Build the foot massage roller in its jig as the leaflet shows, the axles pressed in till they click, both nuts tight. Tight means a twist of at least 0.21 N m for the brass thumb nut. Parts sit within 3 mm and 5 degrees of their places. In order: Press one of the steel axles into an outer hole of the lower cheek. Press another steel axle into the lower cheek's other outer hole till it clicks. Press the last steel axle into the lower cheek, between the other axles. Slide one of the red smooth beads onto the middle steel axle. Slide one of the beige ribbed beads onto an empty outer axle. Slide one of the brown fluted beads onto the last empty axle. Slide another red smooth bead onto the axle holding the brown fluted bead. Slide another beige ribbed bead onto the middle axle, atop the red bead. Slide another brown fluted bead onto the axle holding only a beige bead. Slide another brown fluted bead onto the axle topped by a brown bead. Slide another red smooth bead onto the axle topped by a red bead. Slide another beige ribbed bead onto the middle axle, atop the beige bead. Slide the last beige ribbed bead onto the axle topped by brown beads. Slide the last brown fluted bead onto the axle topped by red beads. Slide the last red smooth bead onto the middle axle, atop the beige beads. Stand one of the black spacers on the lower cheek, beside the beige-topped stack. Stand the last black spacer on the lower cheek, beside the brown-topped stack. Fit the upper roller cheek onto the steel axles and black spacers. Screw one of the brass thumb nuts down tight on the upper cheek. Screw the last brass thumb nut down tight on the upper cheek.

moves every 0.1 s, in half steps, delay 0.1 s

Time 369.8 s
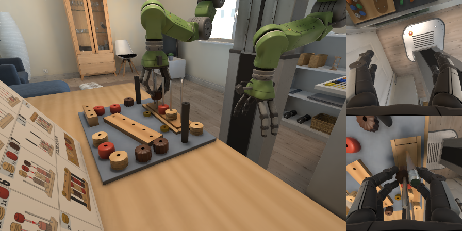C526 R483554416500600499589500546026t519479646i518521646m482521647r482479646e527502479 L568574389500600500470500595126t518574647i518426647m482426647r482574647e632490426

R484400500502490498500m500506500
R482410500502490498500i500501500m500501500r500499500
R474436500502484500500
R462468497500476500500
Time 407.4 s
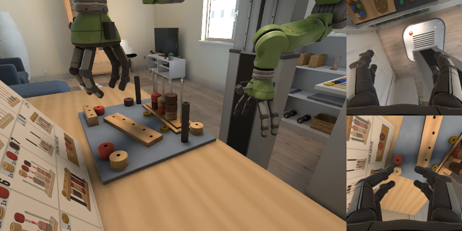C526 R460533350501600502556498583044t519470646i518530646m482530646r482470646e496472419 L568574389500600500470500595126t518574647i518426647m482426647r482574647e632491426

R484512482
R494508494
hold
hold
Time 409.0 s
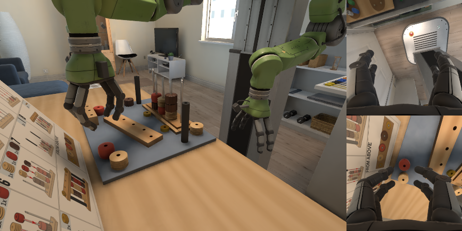C526 R456551346500600500558500582044t519470646i518530646m482530646r482470646e493480414 L568590389500600500470500595126t518574647i518426647m482426647r482574647e632504426

R502528502e500530500 L500530502e500532500
R502528502e502530500 L500530502e500532500
R502530504e500532500 L500530502e500532500
R500528504e500530500 L502528502e500530500
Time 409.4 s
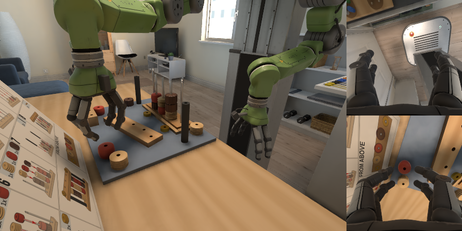C526 R457559346500600500558500582044t519470646i518530646m482530646r482470646e493489414 L568598389500600500470500595126t518574647i518426647m482426647r482574647e632513426

R500520502e500528500 L502520502e502528502
R500506502e500518500 Le502518502
Re500508498
hold
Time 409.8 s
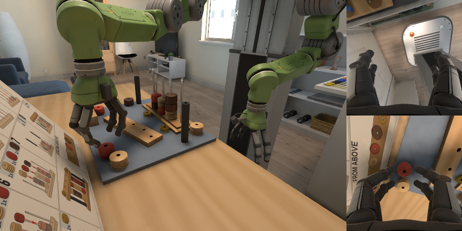C526 R456562346500600500558500582044t519470646i518530646m482530646r482470646e493493414 L568600389500600500470500595126t518574647i518426647m482426647r482574647e632517427

hold
hold
R502516504t500504500i500496500m500496500r500504500
R502532504t500509500i500490500m500490500r500510500
R502536504t500511500i500488500m500488500r500512500
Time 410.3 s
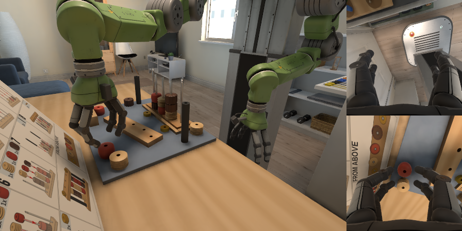C526 R457563346500600500558500582042t519471646i518529646m482529646r482470646e493494414 L568600389500600500470500595126t518574647i518426647m482426647r482574647e632517427

R502534502t500505500i500496500m500495500r500505500
R500524502t500504499i500493498m500493498r500507498
R500512502t500510497i500485495m500485495r500514495
R500504502t500514495i500480493m500481493r500519493
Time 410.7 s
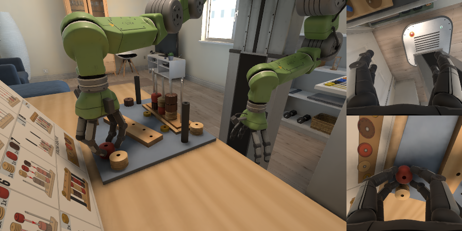C526 R457571346500600500558499582022t519481646i518519646m482519646r482481646e492494413 L568601389500600500470500595126t518574647i518426647m482426647r482574647e632517427

hold
Rt499509497i500485495m500485495r500514495
Rt499511496i500484494m500484494r500517494
Rt499512495i500481492m500481492r500519493
Rt499513495i500480492m500480492r500520492
Rr500519492
hold
L500498502
R502492502e502492500 L500490502e500490498
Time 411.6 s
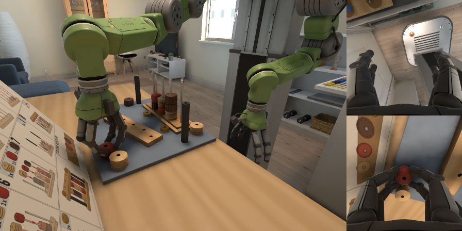C526 R457571346500600500558500582017t519483646i518517645m482517645r482483645e492494413 L568601389500600500470500595126t518574647i518426647m482426647r482574647e632517426

R502478502e502478500 L500478502e500474498
R500462502t499511496i500484494m500484494r500516494e500462500 L500464502e500462498
R500450504t500508497i500487495m500487495r500512496e500454502 L502452502e500454500
R502442504e502454502 L502444502e500450502
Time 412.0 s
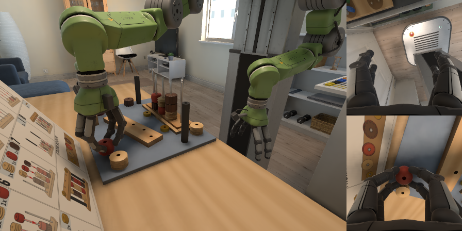C526 R457566346500600500558500582018t519483646i518517646m482517646r482483645e492489413 L568596389500600500470500595126t518574647i518426647m482426647r482574647e632512426

R502442504e502456502 L502444504e502452500
R500450504r500513495e500456500 L500452502e500456498
R500454502e500454500 L500456502e498458500
R500456502e500454500 L500458502e498458500
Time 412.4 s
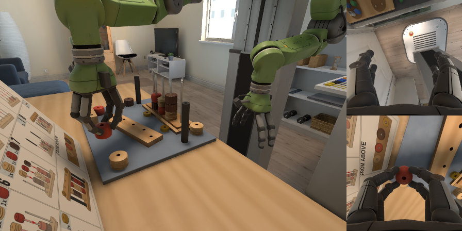C526 R457554347500600500558500582018t519483646i518517646m482517646r482482646e493479414 L568584389500600500470500595126t518574647i518426647m482426647r482574647e632501426

R500458502e500456500 L500458502e498458500
R502466504e500456498 L500466502e498462498
R502478504e500466498 L502480502e498472498
hold
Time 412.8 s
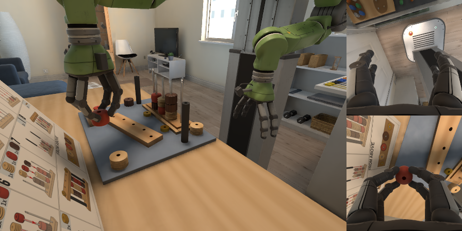C526 R457546346500600500558500582018t519483646i518517646m482517646r482482646e493470413 L568575389500600500470500595126t518574647i518426647m482426647r482574647e632492426

R500498502 L500498502
hold
hold
hold
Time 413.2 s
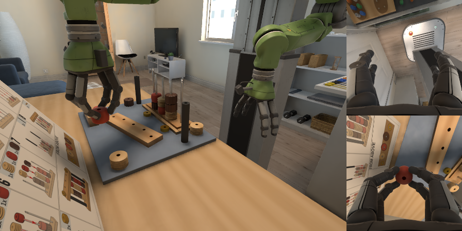C526 R457545346500600500558500582018t519483646i518517646m482517646r482482646e492468413 L568575389500600500470500595126t518574647i518426647m482426647r482574647e632490426

R510492528500502502500
R521486556500504502500e529588560
R531484580500504500500t499510496i500485494m500485494r500516494
R535480592500506498500t499512495i501483493m501483493r501518493
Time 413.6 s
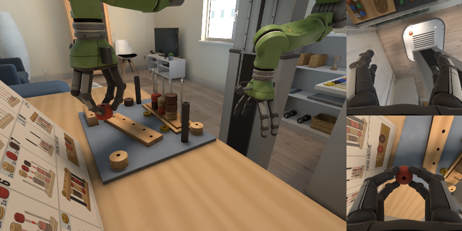C526 R459544352499600500559500581018t519483646i518517646m482517646r482482646e496478420 L568575389500600500470500595126t518574647i518426647m482426647r482574647e632490426

R537482599502506498500t499514494i501481492m501481492r501520492
R537480597502506498500
R537480595502506498500
R537480595504506498500
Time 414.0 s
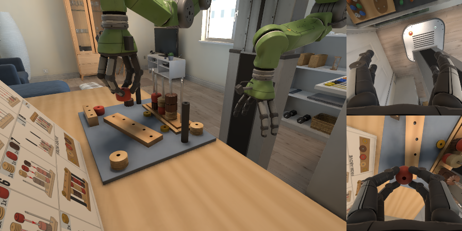C526 R467539375499600498563502578017t519484645i518517645m482517646r482483646e507493443 L568574389500600500470500595126t518574647i518426647m482426647r482574647e632490426

R537480597504506500500
R537480597502506500500
R537480597502506498500e543486579 Le502502498
R537482595504506498500e545474579 Le502504498
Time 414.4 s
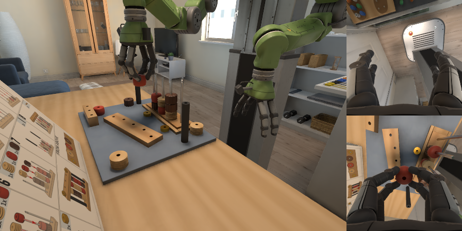C526 R474535393499600498566502575017t519484645i518517645m482517646r482483646e514496456 L568574389500600500470500595126t518574647i518426647m482426647r482574647e632490426

R533484586504506498500e543474571 Le502502496
R529486574e537476561 Le502502498
R521488556502502498500e529478546 Le502504500
R513492538502502498500e522486530
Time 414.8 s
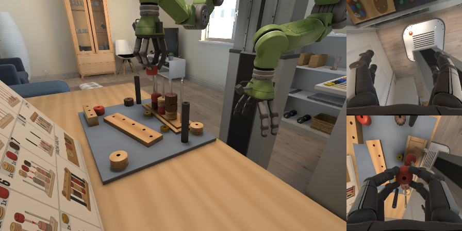C526 R481531411499600499569501572017t519484645i518517645m482517646r482483646e523491473 L568574389500600500470500595126t518574647i518426647m482426647r482574647e632491426

R508496520e510490514 Le500502502
Rt499511495i501483493m501483493r501516493
R500502502502500500500t499508497i501487495m501487495r501512495
Ri501487495m501487495r501512495
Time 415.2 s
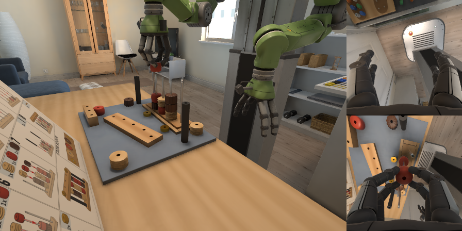C526 R483530417500600499570500572017t519484645i518517645m482517646r482483646e526489477 L568574389500600500470500595126t518574647i518426647m482426647r482574647e632492427

Ri501487495m501487495r501513495
Ri501487495m501487495r501513495
R500498500
hold
hold
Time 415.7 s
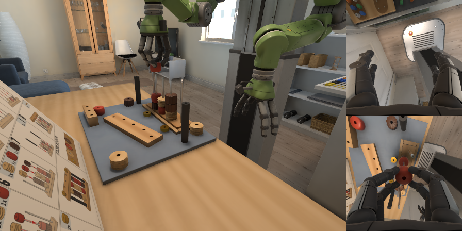C526 R483530417500600500570500572018t519483646i518517646m482517646r482482645e526489477 L568574389500600500470500595126t518574647i518426647m482426647r482574647e632492426

hold
hold
R500500500
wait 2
R500508498
R500516498
R500518500
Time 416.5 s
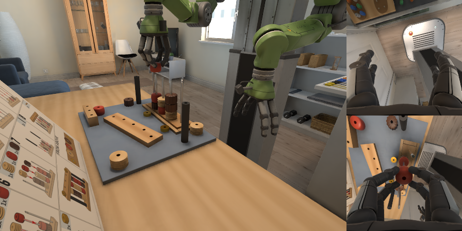C526 R483531416500600500570500572018t519483646i518517646m482517646r482482645e526489477 L568574389500600500470500595126t518574647i518426647m482426647r482574647e632491426

R500522502
R500536500
R500552500
R500560500t499510496i501486495m501486495r501514495
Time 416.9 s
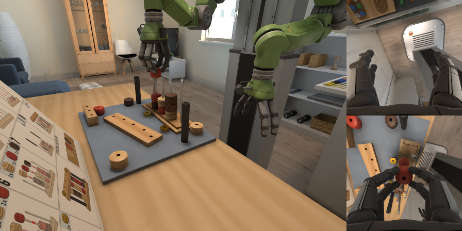C526 R483537416500600500570500572018t519483646i518517646m482517646r482482645e526493477 L568574389500600500470500595126t518574647i518426647m482426647r482574647e632491426

R500560500t499511495i501484494m501484494r501516494
R500550500t499513494i501482492m501482492r501518492
R500538500t499514494i501481492m501481492r501519492
R500520500i501481492m501481492r501519493
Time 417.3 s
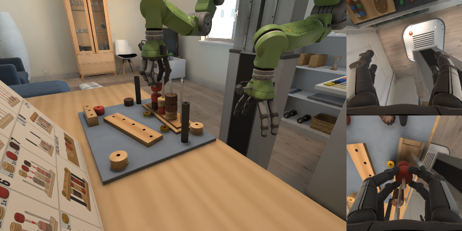C526 R483550416500600500570500572017t519483645i518517645m482517645r482483645e527499478 L568574389500600500470500595126t518574647i518426647m482426647r482574647e632491426

Rt499508497i501487495m501487495r501512496
Rt499509497i501486495m501486495r501513496
Rt499511496i501484494m501484494r501516495
Rt499509496i501487495m501487495r501513495
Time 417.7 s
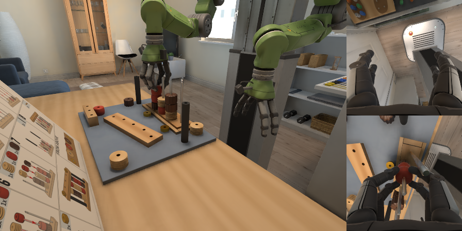C526 R483552416500600500570500572018t519483646i518517646m482517646r482482646e527500479 L568574389500600500470500595126t518574647i518426647m482426647r482574647e632491426

Rt500503499i500496499m500496499r500505499
R500500500t500499500i500501500m500501500r500499500
R502498500t500499500i500501500m500501500r500499500
R500494500t500498500i500501500m500501500r500498500
R500468498t500498500i500502500m500502500r500498500
R498438494t500494500i500506500m500506500r500494500
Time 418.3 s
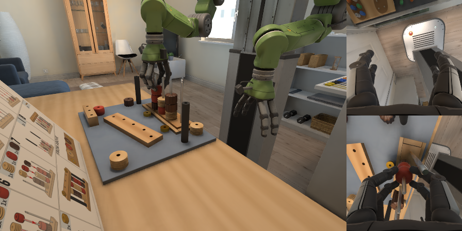C526 R483549416500600500570500572024t519480646i518520646m482519646r482480646e527499478 L568574389500600500470500595126t518574647i518426647m482426647r482574647e632492426

R496418482t499489500i500511500m500511500r500490500
R494414466t499492500r500492500
R489434442i500505500
R483456420
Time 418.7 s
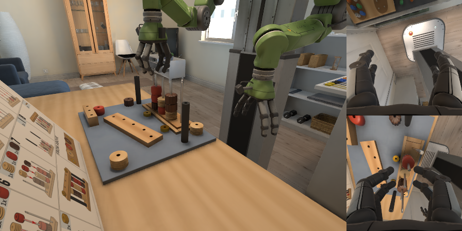C526 R482533411499600500570501572043t518471646i518529646m482529646r482471646e524493474 L568574389500600500470501595126t518574647i518426647m482426647r482574647e632492426

R479474408500498500500t500500501m500500501
R479482404
R479486404500498500500
R481486404498498500500
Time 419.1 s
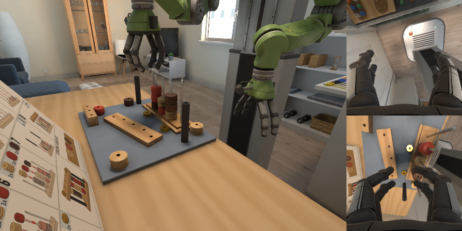C526 R478528390500600501569499573043t518470647i518530646m482530647r482470646e515487457 L568574389500600500470501595126t518574647i518426647m482426647r482574647e632491426

R481484404
R481484404496498502500
R481486404
R479486406498498502500
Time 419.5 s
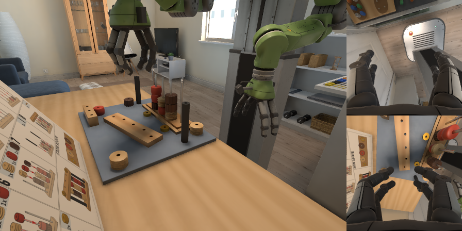C526 R474525369500600501568499574043t518470647i518530646m482530647r482470646e507481438 L568574389500600500470501595126t518574647i518426647m482426647r482574647e632491426

R479486406
R481486406496498500500
R483490416
R485492428
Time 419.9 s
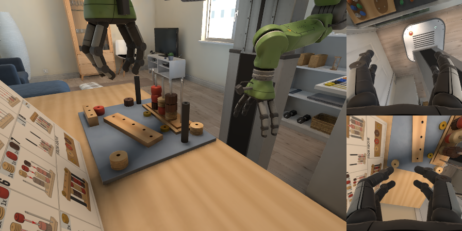C526 R469522346501600502566498575043t518470647i518530646m482530647r482470646e500466415 L568574389500600500470500595126t518574647i518426647m482426647r482574647e632491426

R489500448
R494508468
R496508486496498502500
hold
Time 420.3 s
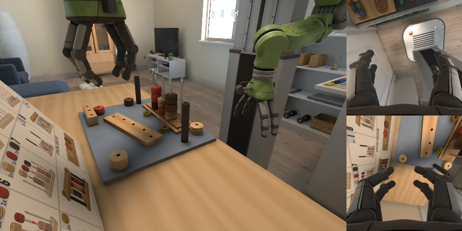C526 R468523337500600501566499575043t518470647i518530646m482530647r482470646e498457408 L568574389500600500470500595126t518574647i518426647m482426647r482574647e632491426

R500502502
hold
hold
R500506502e500506500 L500506502e500508500
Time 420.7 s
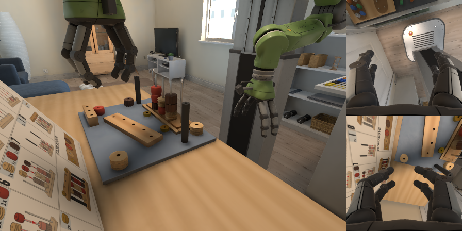C526 R468523337500600500566500575043t518470647i518530646m482530647r482470646e498458408 L568574389500600500470500595126t518574647i518426647m482426647r482574647e632491426

R500516502e500516500 L500518502e500518500
R500528504e500530500 L500530502e500530500
R500540504e500538500 L500540502e498538500
R500550504e500542500 L500548502e498542500
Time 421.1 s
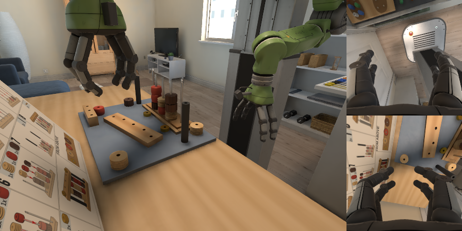C526 R468528337500600500566500575043t518470647i518530646m482530647r482470646e498462408 L568580389500600500470500595126t518574647i518426647m482426647r482574647e632495426

R500544502e500540500 L500544502e498542500
R500540502e500540500 L500542502e500542500
R502538502e500540500 L502540502e500542500
R502538504e500542500 L502540504e500542502
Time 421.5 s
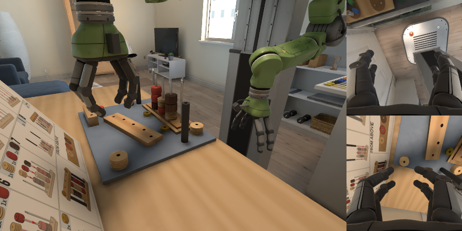C526 R467539337500600500566500575043t518470647i518530646m482530647r482470646e498471408 L568590389500600500470500595126t518574647i518426647m482426647r482574647e632505426

R500538504e500542500 L500538504e500542502
R500538502e500540500 L500538502e500542500
R500540502e500542500 L500542502e498542500
R500540502e500540500 L500540502e498542500
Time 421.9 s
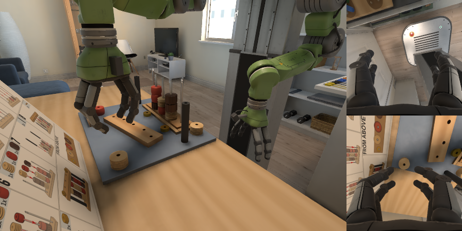C526 R468548337500600500566500575043t518470647i518530646m482530647r482470646e498480408 L568599389500600500470500595126t518574647i518426647m482426647r482574647e632514426

R500540502e500540500 L500540502e500542500
R502538504e500542500 L500540502e500542502
R502538504e500542500 L502540502e500542502
R500534502e500540500 L500534502e500540502
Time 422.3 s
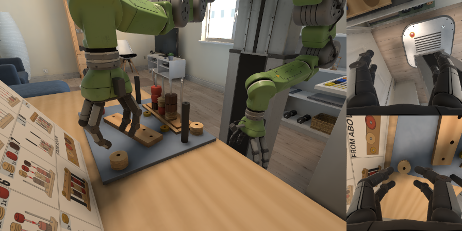C526 R468557337500600500566500575043t518470647i518530646m482530647r482470646e498490408 L568608389500600500470500595126t518574647i518426647m482426647r482574647e632523426

R500524502e500534500 L500524502e502536502
R500510502 L500512502
hold
hold
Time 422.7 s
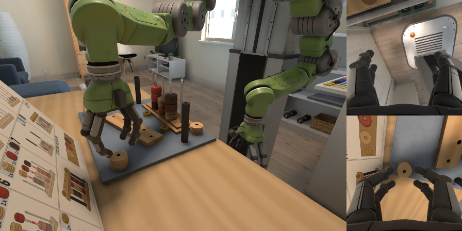C526 R467561337500600500566500575043t518470647i518530646m482530647r482470646e498497408 L568613389500600500470500595126t518574647i518426647m482426647r482574647e633530426

hold
hold
R502516504t500502500m500498500
R502532504t500507500i500494501m500493500r500506501
R500538502t500513500i500489501m500487500r500511501
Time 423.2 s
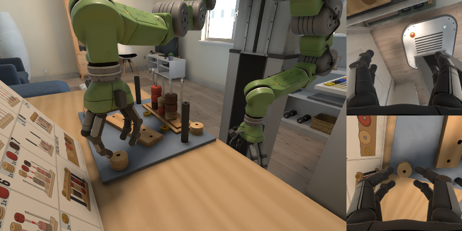C526 R468564337500600500566500575042t518472647i518529646m482529647r482471646e498498408 L568613389500600500470500595126t518574647i518426647m482426647r482574647e632530426

R500534502i500489500r500512500
R500524502i500494500m500494500r500506500
R502512502t500502499i500498499m500497499r500502499
Rt500507497i500491497m500488496r500508497
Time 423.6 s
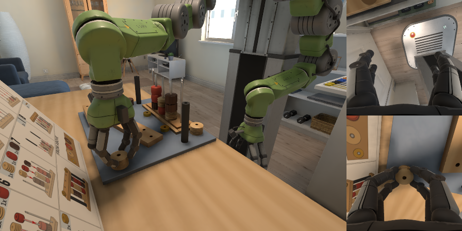C526 R468570337500600500566500575023t518482647i518520647m482520648r482480647e497498407 L568613389500600500470500595126t518574647i518426647m482426647r482574647e632530426

Rt500513495i500484494m500481492r500516494
R500504502t500516493i500480492m500478490r500520492
Ri500481492m500478490r500520492
Rm500479492r500518493
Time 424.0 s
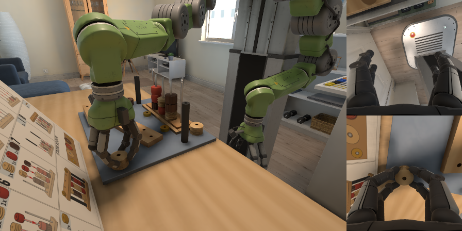C526 R468571337500600500566500575018t519484646i518518646m482517646r482483646e497498407 L568613389500600500470500595126t518574647i518426647m482426647r482574647e632530426

Rm500479491
Rt499514494i500481492m500478491
hold
R500500504
R500494504 L500492502
R500482504e500484502 L500480502e500482500
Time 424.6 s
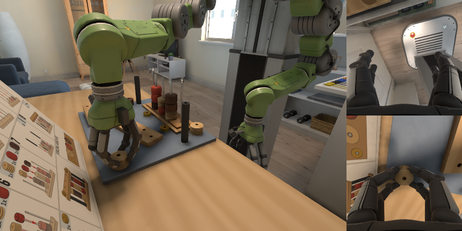C526 R468571337500600500566500575017t520484646i518517645m482517646r482483646e497498407 L568613389500600500470500595126t518574647i518426647m482426647r482574647e632530426

R500466502e500464500 L502468502e498466500
R502454502e500458500 L502460502e500458500
R502448504e500460502 L502450504e500458502
R500448504e500458502 L500450502e500458502
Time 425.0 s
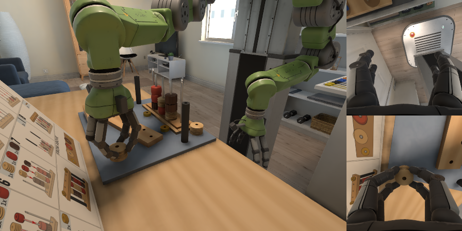C526 R468563337500600500566500575017t520484646i518517645m482517646r482483646e498492407 L568605389500600500470500595126t518574647i518426647m482426647r482574647e632524426

R500454504e500456500 L500454502e500458500
R500456502e500456500 L500458502e500458500
R502456502e500458500 L500458502e498458500
R502454502t498514494i501481493m501479491r501518493e500456500 L500456502e498458500
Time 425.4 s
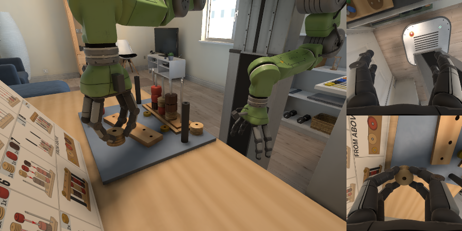C526 R467553337500600500566500575017t520484646i518517645m482517646r482483646e498483408 L568595389500600500470500595126t518574647i518426647m482426647r482574647e633514427

R502456504i501481493m501479491r501518493e500456500 L500458502e500458500
R500456504i501481493m501479491r501518493e500456500 L500458502e500458500
R500456504i501481492m501479491r501518493e500456500 L500456502e500458500
R500456502i501481492m501479491r501518493e500456500 L500456502e500458500
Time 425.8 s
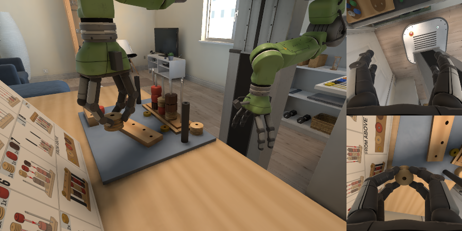C526 R468543337500600500566500575018t519484646i518517646m482517646r482483646e498473408 L568585389500600500470500595126t518574647i518426647m482426647r482574647e633505426

R502458502i502481492m502479491r502518493e500458500 L500458502e498458500
R502458502i502482492m502479491r502518493e500456500 L502460502e498458500
R500466504i502482492m502479491r502518493e500456500 L502468504e498460500
R500478504i502482492m502479491r502518493e500468500 L500478504e498470500
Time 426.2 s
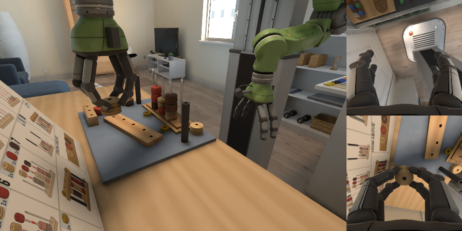C526 R468534337500600500566500575018t519484646i518517646m482517646r482483646e498464407 L568576389500600500470500595126t518574647i518426647m482426647r482574647e633495426

Ri502482493m502479491r502518493e500486500 L500490502
R500496502i502481493m502479491r502518493
Ri502481493m502479491r502518493
Ri502481492m502479491r502518493
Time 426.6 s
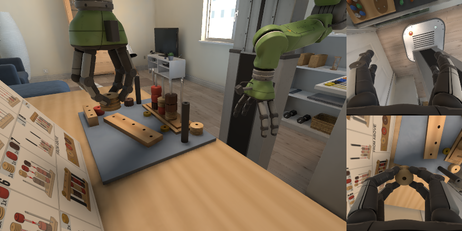C526 R467533337500600500566500575018t519484646i518517646m482517646r482483646e497460407 L568575389500600500470500595126t518574647i518426647m482426647r482574647e632491426

R502496504i502481492m502479491r502518493
R504496508i502481492m502479491r502518493
R508498526500504500500i502482492m502479491r502518493
R515498548500506500500i502482492m502479491r502517493
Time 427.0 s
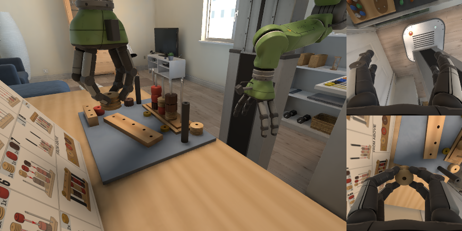C526 R468533339500600500567500575018t519484646i518517646m482517646r482483646e498464410 L568575389500600500470500595126t518574647i518426647m482426647r482574647e632491426

R523496570500508500500i502482492m502479491r502517493
R529494588500510500500i502482492m502479491r502518493
R533496596500512500500i502481492m502479491r502518493e531574578
R533496596502512498500i502481493m502479491r502518493
